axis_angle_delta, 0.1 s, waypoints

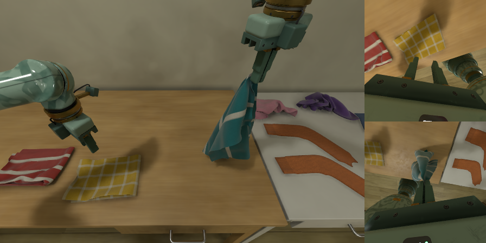R 468 -173 1223, 1 1 -100, 41 -91 0, 2. L 418 272 1032, 0 0 -100, -57 -82 0, 35. Base. Head 0 45. Camera 137 0 1408, 71 0 -71, 0 -100 0

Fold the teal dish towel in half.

right position: -0.1 0.1 -3.1; rotation: -0.26 0.94 0.20 0.3; gripper: 0.0
left position: -0.1 0.0 0.0; rotation: -0.35 -0.54 0.76 0.3
base: 0.0 0.0 0.0
head: -1.0 0.3
